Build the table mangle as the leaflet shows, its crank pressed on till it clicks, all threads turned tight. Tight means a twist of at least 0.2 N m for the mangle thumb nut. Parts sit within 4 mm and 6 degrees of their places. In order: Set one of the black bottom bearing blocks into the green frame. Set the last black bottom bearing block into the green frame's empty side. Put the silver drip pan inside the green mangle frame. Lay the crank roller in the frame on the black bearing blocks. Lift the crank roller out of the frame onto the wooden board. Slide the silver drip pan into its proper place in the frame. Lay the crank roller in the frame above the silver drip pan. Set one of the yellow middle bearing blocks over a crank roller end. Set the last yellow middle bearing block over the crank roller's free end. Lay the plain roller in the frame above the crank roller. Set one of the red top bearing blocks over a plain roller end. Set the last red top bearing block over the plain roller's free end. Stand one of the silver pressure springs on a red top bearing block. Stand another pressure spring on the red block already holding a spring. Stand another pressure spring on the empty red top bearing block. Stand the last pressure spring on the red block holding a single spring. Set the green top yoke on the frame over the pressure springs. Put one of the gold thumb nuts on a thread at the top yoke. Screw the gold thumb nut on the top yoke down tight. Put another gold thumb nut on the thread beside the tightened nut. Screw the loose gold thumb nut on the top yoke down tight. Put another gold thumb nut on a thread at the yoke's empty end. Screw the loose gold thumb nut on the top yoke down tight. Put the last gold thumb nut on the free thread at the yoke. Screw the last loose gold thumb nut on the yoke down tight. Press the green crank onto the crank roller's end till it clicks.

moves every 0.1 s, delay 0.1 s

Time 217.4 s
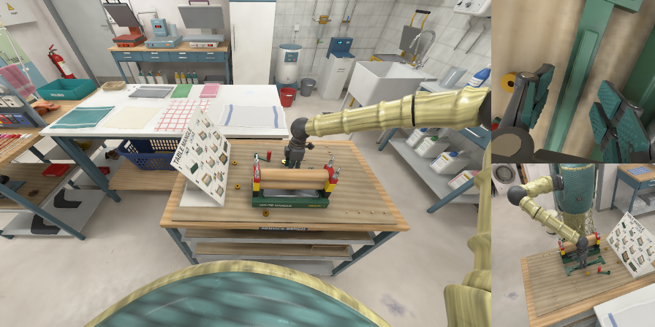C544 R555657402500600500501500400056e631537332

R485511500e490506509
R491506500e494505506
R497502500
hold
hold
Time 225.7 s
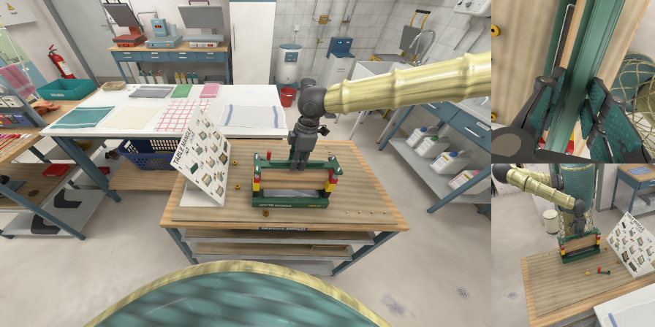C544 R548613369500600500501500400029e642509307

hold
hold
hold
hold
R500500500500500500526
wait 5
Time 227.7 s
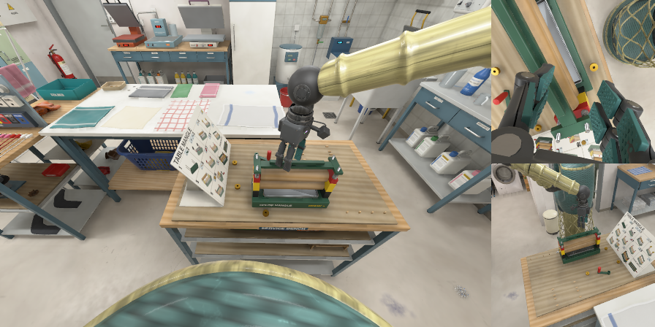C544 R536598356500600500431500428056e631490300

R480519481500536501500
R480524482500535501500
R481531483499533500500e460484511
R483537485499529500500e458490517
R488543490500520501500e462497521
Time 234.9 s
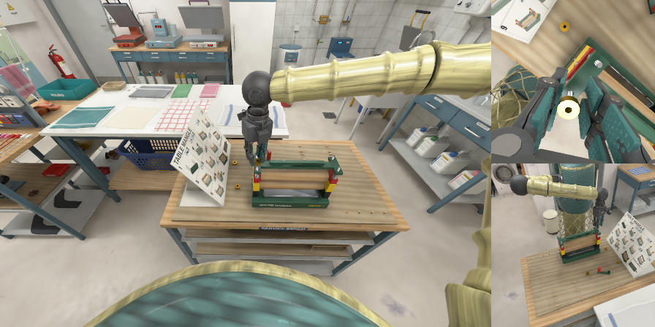C544 R510603365500600501592499539026e624522331

R500502500
R499504500
R499506500
R499506500
R500505500
R500505500
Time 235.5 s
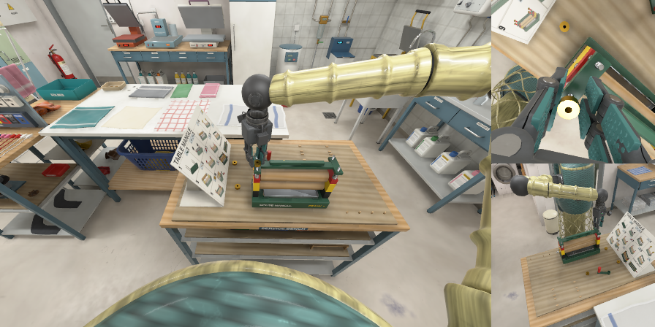C544 R510605365500600501592500539026e623523331

R500506500
R499499500
hold
hold
hold
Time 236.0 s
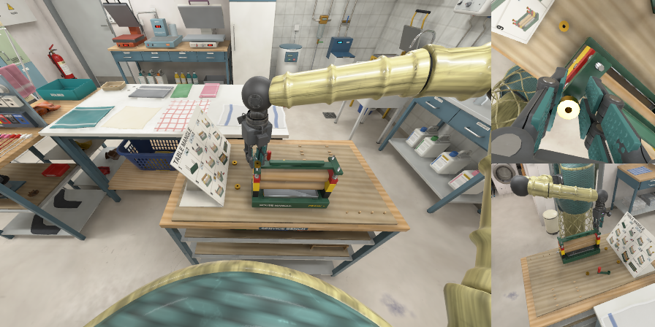C544 R510606365500600501592499539026e623523331

hold
hold
hold
R500499500501500501500
hold
R500501500
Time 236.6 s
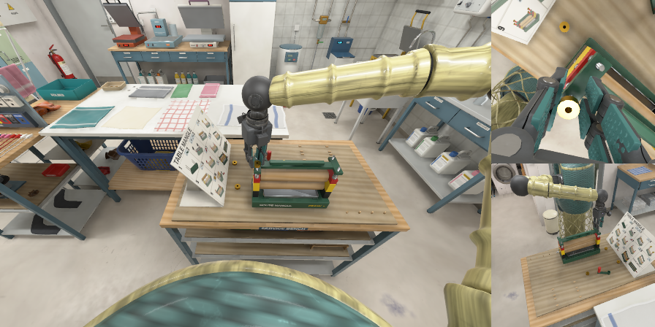C544 R510606365500600501592500539026e624523331

R500504499
R499506499
R499498500
hold
hold
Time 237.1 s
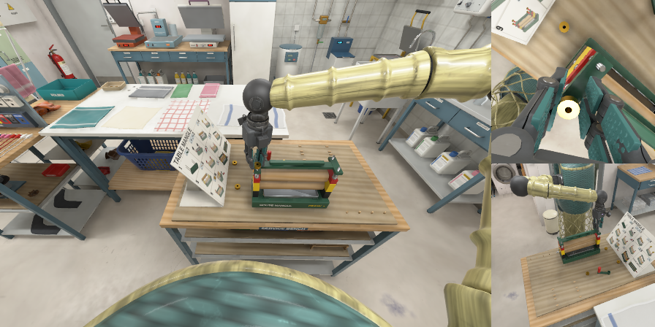C544 R510607365499600501592500539026e624523331

hold
hold
R500500500
hold
R500501500
R501502500
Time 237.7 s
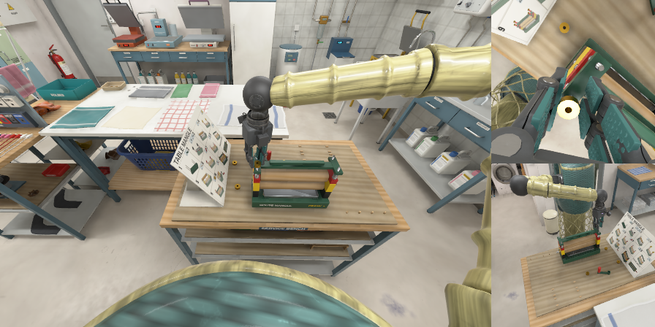C544 R510606365499600502592500539026e624523331

R500502500
hold
R499500501
R499501501
R498501500
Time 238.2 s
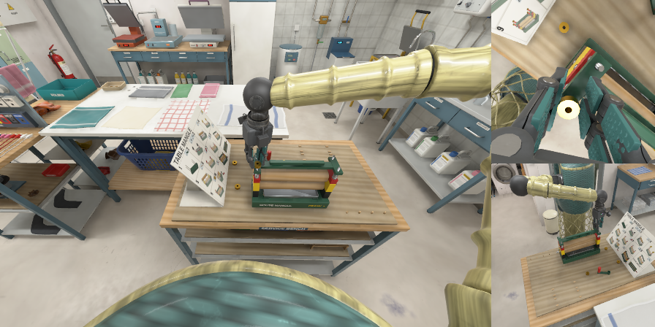C544 R510607365499600501592500539026e624523331

R498501500
R499501499
hold
hold
R500500500
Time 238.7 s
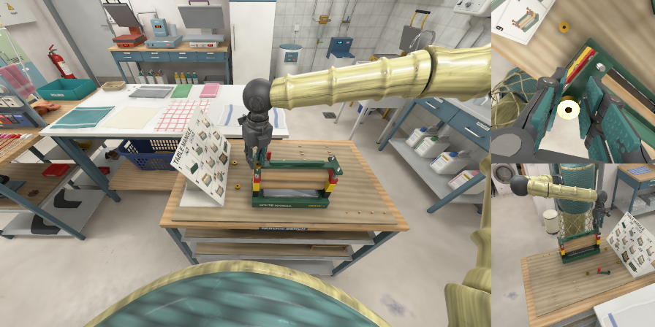C544 R510607365499600502592500539026e623523331

R500501500
R501501500
R501501500
R500501501
R499501501
R498501501
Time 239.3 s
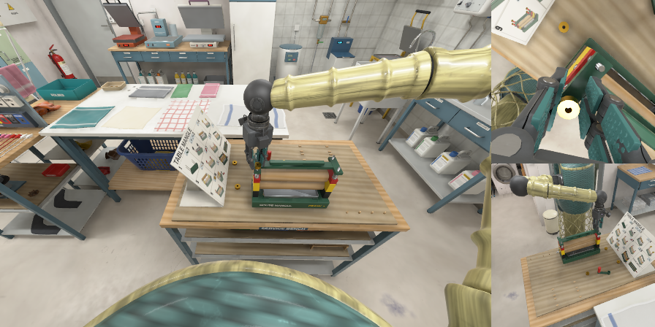C544 R510608365499600502592500539026e624523331

R498502501
R498502500
hold
hold
R499500500
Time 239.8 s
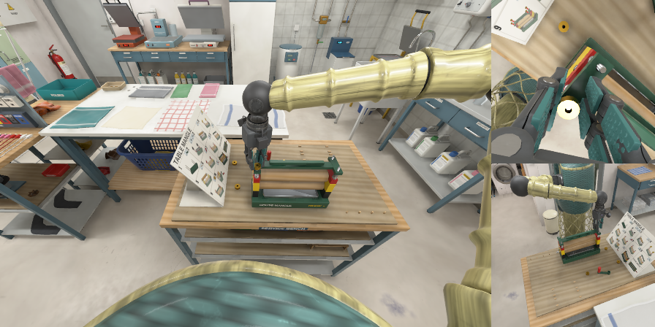C544 R510609365500600501592500539025e623523332

hold
R499501500
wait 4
R499501500501500501500
hold
R499502500
R499503500
R499504500
R499500500
hold
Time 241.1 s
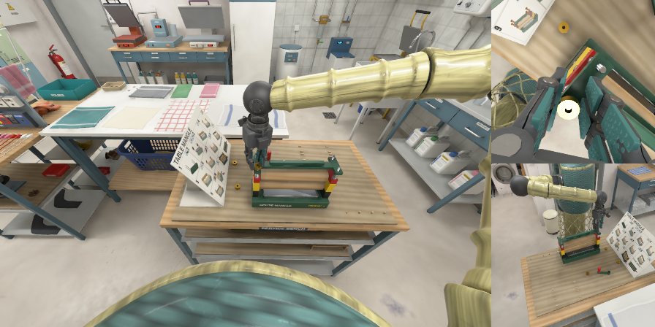C544 R510609365499600502592500539025e623523332

hold
hold
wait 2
R499500500500500500510
hold
hold
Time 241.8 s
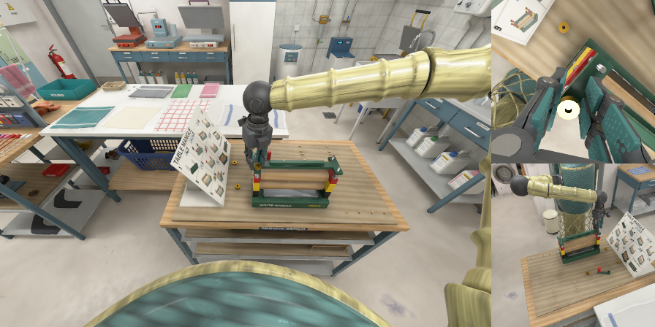C544 R510609365499600502592500539032e623523331

hold
hold
hold
R500500498
R502499493499500500500
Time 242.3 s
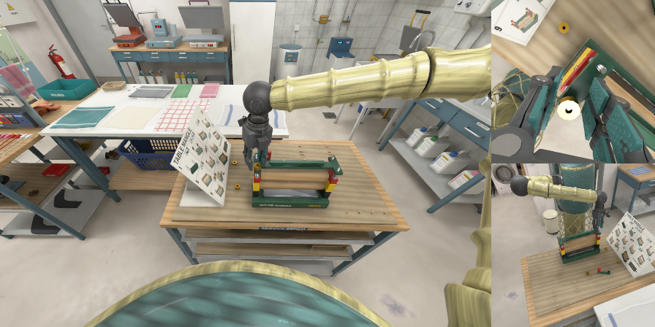C544 R510609365499600502592500539036e623523331

R504499490
R504499490499500500500
R503499493
R501500497499500499500
hold
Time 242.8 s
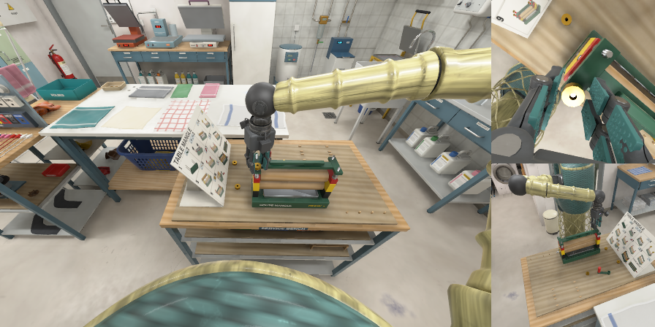C544 R512608361499600501592500539036e626522330

hold
hold
R500500499500522500479e499494498
R500500499500544501500
R499499500500553500500e493481494
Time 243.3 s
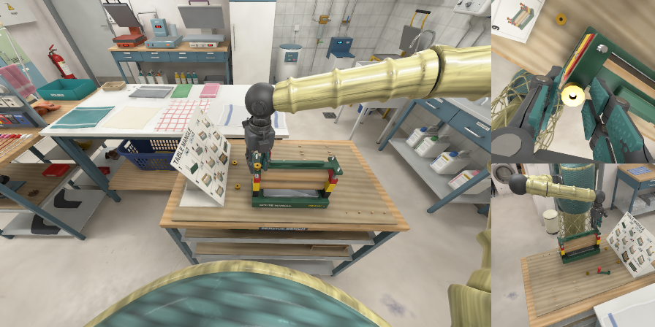C544 R512609361500600500598500518031e625521329

R499499500500553500500
R499499500500553500500e491480493
R499498500500553500500
R499498500500553500504e489478492
R499498500500553500500
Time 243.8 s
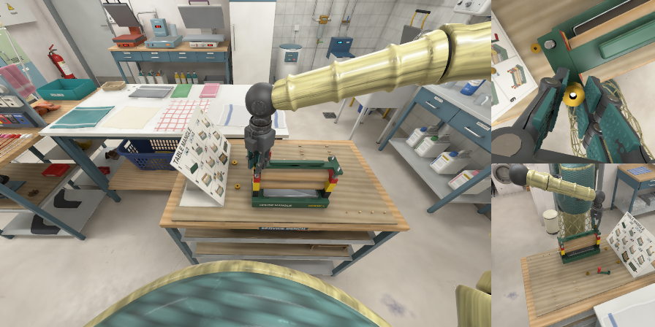C544 R512608361500600500569500428022e620510326

R498498500500553501500e487476491
R498498500500553500500
R498498500500552500500e484476490
R498498500500553500500
R498498500500553501500e481474488
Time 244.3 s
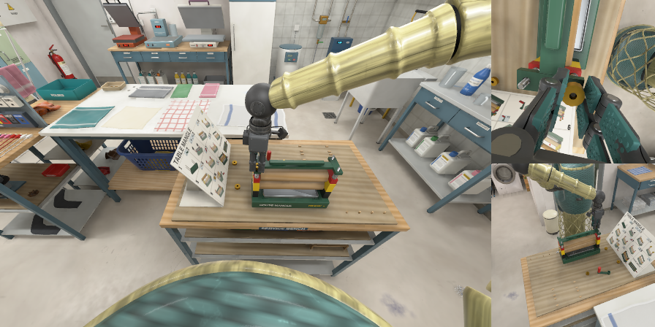C544 R512609361500600500479500402022e613497321

R498498500500553500500
R498498500500553500500e476473486
R498498500500553500500
R498498500500552501500
R498498500500553501500e469473484
